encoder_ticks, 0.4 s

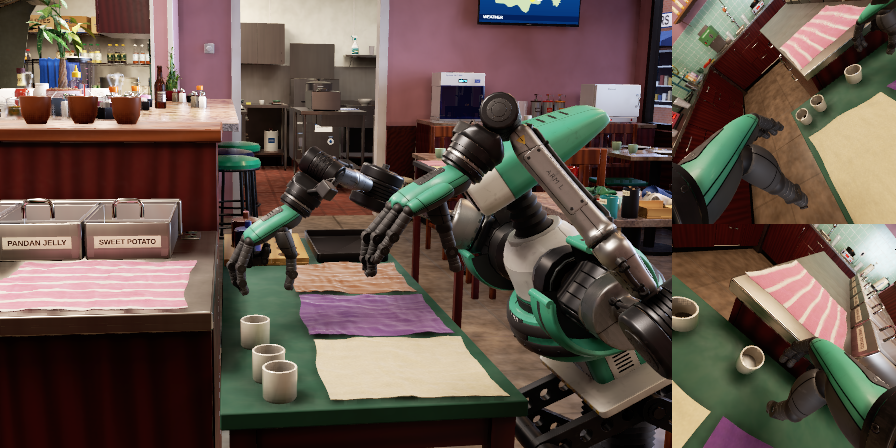R joints 139 15 -87 79 79 -82 59, 659 49 89, -2 2 -100, 99 14 -1, 62, tips 14 8 124, 24 85 126, 7 86 125, -10 40 66, -21 39 59. L joints 152 82 -71 111 95 -104 30, 479 358 195, 1 0 -100, -100 0 -1, 96, tips 15 12 123, 21 -106 124, 4 -106 125, -13 -107 122, -28 -104 102. Torso joints 28. Base. Camera 718 1332 432, -13 -97 -18, -99 13 2
3634,2216,1057,2949,2946,1119,2715,62,14,8,124,24,85,126,7,86,125,-10,40,66,-21,39,59,3772,2976,1237,3312,3130,862,2391,96,15,12,123,21,-106,124,4,-106,125,-13,-107,122,-28,-104,102,28,0,0,2048

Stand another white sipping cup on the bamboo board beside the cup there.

3618,2102,1062,2811,2934,1136,2680,62,15,9,124,24,85,126,7,86,125,-10,40,66,-21,39,59,3772,2976,1237,3312,3130,862,2391,96,15,12,123,21,-106,124,4,-106,125,-13,-107,122,-28,-104,102,28,0,0,2048
